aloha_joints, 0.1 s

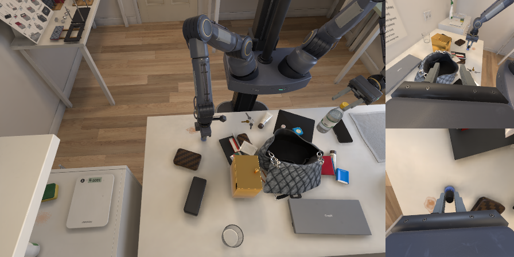R joints 39 38 15 102 -45 39 -90, 421 -392 795, 0 0 -100, 99 12 0, 21. L joints -26 21 -53 112 -113 -76 49, 447 157 1062, 31 -86 -42, -94 -34 1, 50. Torso joints 504. Base. Camera 962 -458 1746, -52 1 -85, 4 100 -1
[-0.454, 0.362, -0.933, 1.959, -1.966, -1.318, 0.851, 0.46, 0.685, 0.665, 0.262, 1.785, -0.783, 0.689, -1.570, 0.19, 0.504, 0.000, 0.000, 0.000]

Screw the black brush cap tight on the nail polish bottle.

[-0.454, 0.363, -0.933, 1.958, -1.965, -1.318, 0.852, 0.46, 0.674, 0.672, 0.247, 1.782, -0.776, 0.681, -1.521, 0.00, 0.504, 0.000, 0.000, 0.000]
